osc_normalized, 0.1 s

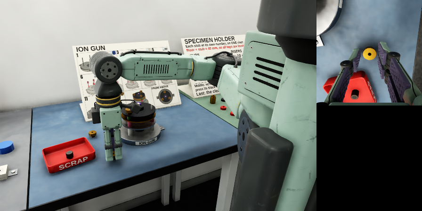R 555 231 30, 0 0 -100, -100 4 0, 33. Base. Camera -15 299 418, 86 -31 -40, -34 -94 1

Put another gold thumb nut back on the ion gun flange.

[0.000, 0.000, 0.000, 0.000, 0.000, 0.000, 0.70, 0.000, 0.000, 0.000]
